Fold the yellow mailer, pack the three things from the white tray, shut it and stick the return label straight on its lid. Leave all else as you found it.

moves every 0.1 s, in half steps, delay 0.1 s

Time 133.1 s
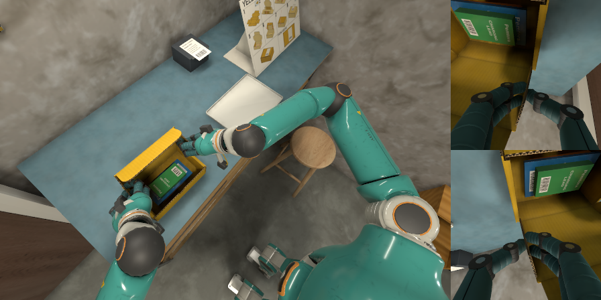C564 R486644324436567536436479426000t500494643i512506644m488510646e584612346 L452643286454568558436520426000t500506643i512494644m488490646e457632186

R514524486519506527500 L518522488523494523500
R516526488521502527500 L516522486523498525500
R516528488523502525500 L516524488523500525500
R513528490523502525500 L513524490523500525500
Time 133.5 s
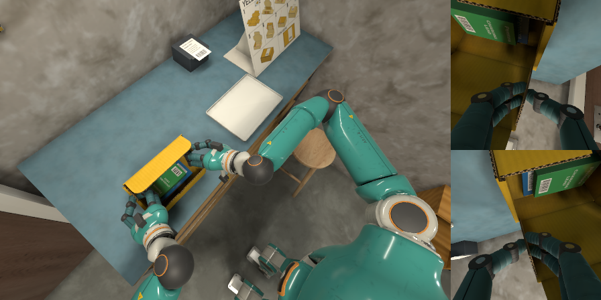C564 R489648320426548547438477425000t500494643i512506644m488510646e585621346 L455647283442548566435522427000t500506643i512494644m488490646e458640179

R511530491523500527500t500515492 L513526490525500527500
R511532493523500527500e503548494 L511528489525500527500
R511532493523500525500 L511528491523500527500t500485492i500511495m500520489
R511532495525500523500 L509528493523500527500
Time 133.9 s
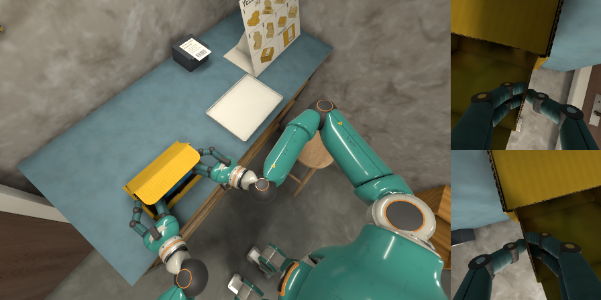C564 R492653318419524553442478421000t500494643i512506644m488510646e586631345 L458653281435524572431520431000t500506643i512494644m488490646e462651173

R508530497523500523500 L507526493521502527500
R506522499516498514500 L505516495512502518500
hold
hold
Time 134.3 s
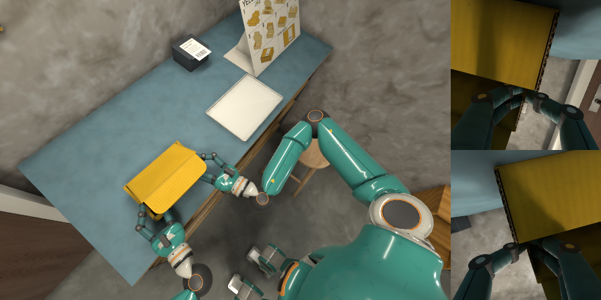C564 R493657317416506554446482418000t500494643i512506644m488510646e587638344 L459657280434507574427517434000t500506643i512494644m488490646e466657170

R500502500 L498500500502500500500
R500502500
hold
hold
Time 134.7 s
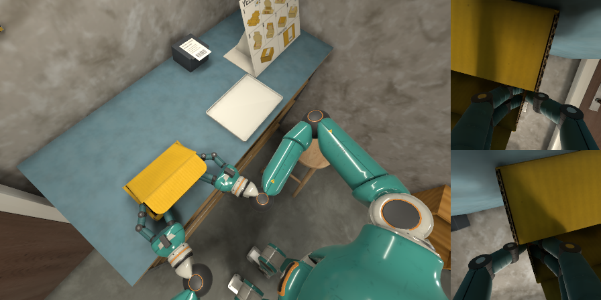C564 R493658317416506554446483418000t500494643i512506644m488510646e586638344 L459657280434506575427517434000t500506643i512494644m488490646e466657169

Rt500514493m500478488
L498496500
Lm500521488
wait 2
Lt500493497i500506498m500511495
Lt500499500i500501500m500501500
Lt500502500i500499500m500499500
Lt500503500i500497500m500498500
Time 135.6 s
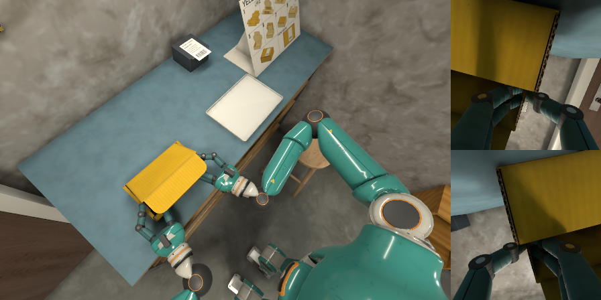C564 R493658317416506554446483418000t500494643i512506644m488510646e586638344 L459657280434506575427517434000t500507643i512493645m488488647e466657169

Lt500503499i500497499m500498499
Lt500502500m500498499
R500502500500500502500
hold
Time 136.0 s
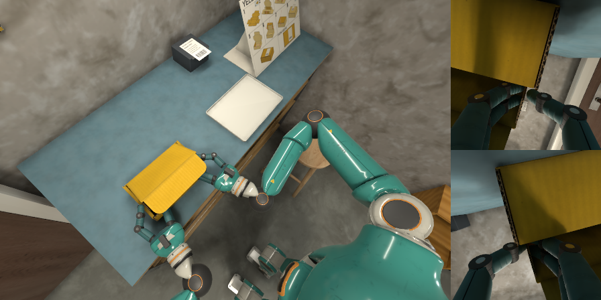C564 R493658317416506554446483418000t500494643i512506644m488510646e586638344 L459656280433506574427517434005t500510643i512490644m488486646e466657169

L502500496t500505501i500495501m500497500
L507500493t500507502i500494502m500497501
L514500486t500507502i500494502
L524498473t500505502e502500484
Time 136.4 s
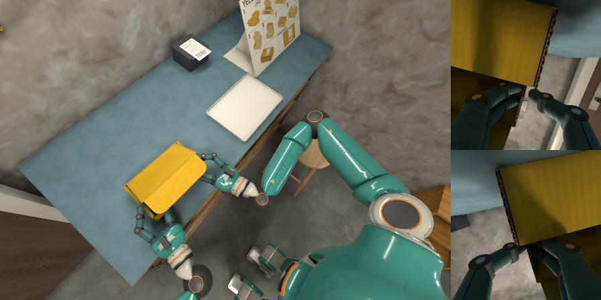C564 R493658317416506554446482418000t500494643i512506644m488510646e586638344 L460656279433506574427517434014t500515644i512485645m488483646e466657168

Rm500477487 L523498461500504500500t500508501i500493501m500494500e498488466
L514496455500512500500
L496494455500522500500
L475492459500530500500i500497500
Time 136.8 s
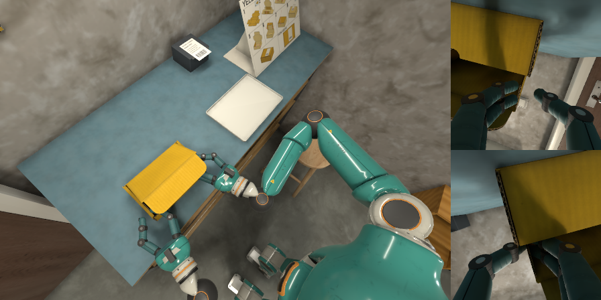C564 R493658317416506554446482418000t500494643i512506644m488510646e586638344 L464656270438506579423517438027t500523645i512479647m488478646e465651156

L466490463498536500500t500507500i500492500m500493500
L467488472492536501500t500508500i500492500m500492500
L470484480484532502500i500493500
L475480491475526503500
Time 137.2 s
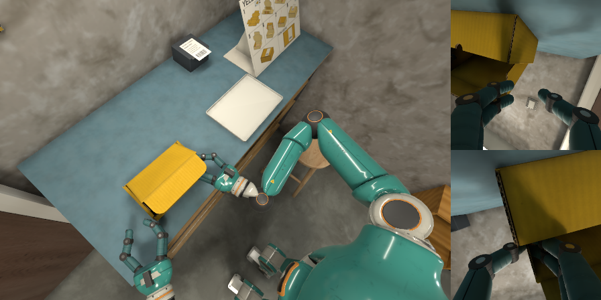C564 R493658317416506554446482418000t500494643i512506644m488510646e586638344 L457653263460509591410515459041t500529645i512472647m488472646e465629138

L478476499471524504500
L479474503469522504500
L481476504471520504500
L486480502475518503500
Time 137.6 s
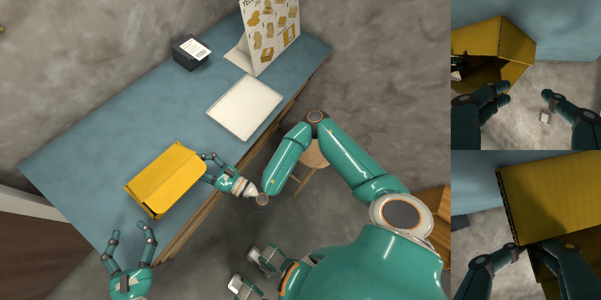C564 R493658317416506554446482418000t500494643i512506644m488510646e586638344 L453648263475527593404505473045t500531645i512470647m488469646e465610137

L490484503478514501500
L492486503480512501500
L493486505484512502500
L497490506484512502500e501454520
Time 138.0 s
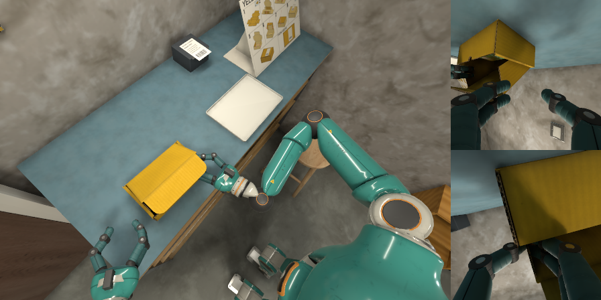C564 R493658317416506554446482418000t500494643i512506644m488510646e586638344 L451644263484541590401500483045t500532645i512470647m488469646e465597140

Rt500513494i500490496m500476486 L499492506484512502500
L497490506484510502500
L499488508483510504500
L501488508483512504500
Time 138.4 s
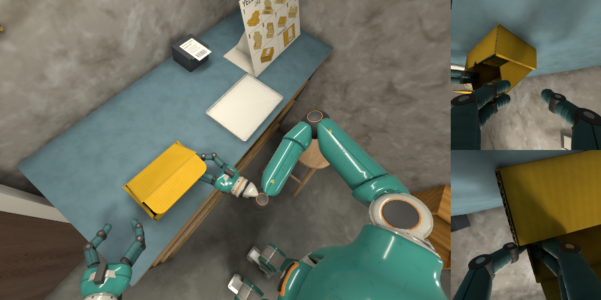C564 R493658317416506554446482418000t500493643i512506644m488510646e586638344 L450642265490550586401497490045t500532645i512470647m488469646e466587145

L501488508484514502500
L504488513480516501500
L510486519473518503500
L515484526471520504500
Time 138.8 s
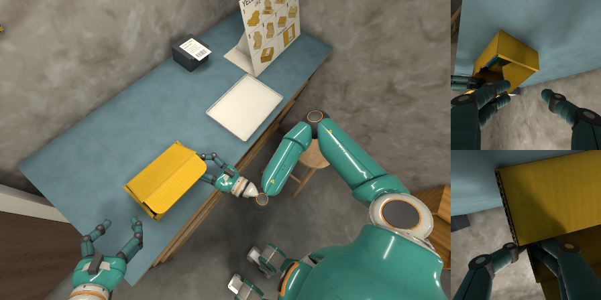C564 R493658317416506554446482418000t500493643i512506644m488510646e586638344 L451640267498562578400494502045t500532645i512470647m488469646e464585151

L517484526471522504500
L519486529471522504500
L521488529471520504500e497470572
L522488531471520506500
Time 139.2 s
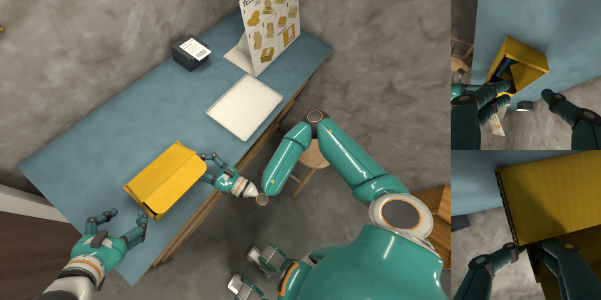C564 R493658317416506554446482418000t500493643i512506644m488510646e586638344 L455637273507577563402493520045t500532645i512470647m488469646e463580165

L524486533471520506500
L524488531469520504500
L522488531471520504500
L522490531471520504500
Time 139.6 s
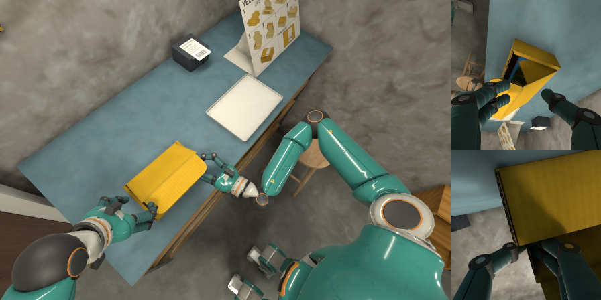C564 R493658317416506554446482418000t500493643i512506644m488510646e586638343 L461634279513590542407496536045t500532645i512470647m488469646e464576183

L524488531471522504500
L524488531471520504500
L524488533471520506500e534490595
L524488533471520506500e540494594
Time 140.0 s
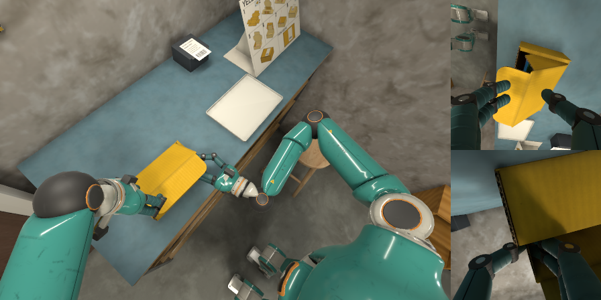C564 R493658317416506554446482418000t500493643i512506644m488510646e586638344 L466632285515597520414503551045t500532645i512470647m488469646e470574203

L524490533471520504500e544504596
L524490533471522504500e552510599
L524490531471520504500
L519492523479514503500
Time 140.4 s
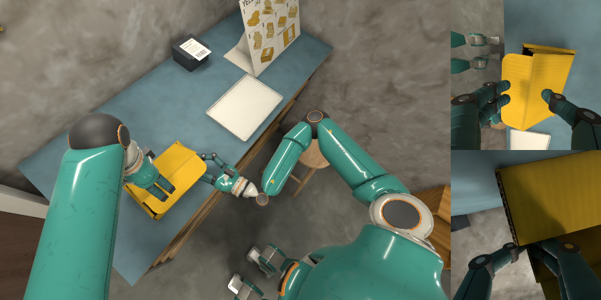C564 R493658317416506554446482418000t500493643i512506644m488510646e586638344 L471630292512599496423512563045t500532645i512470647m488469646e481576224

hold
R500500500
hold
hold
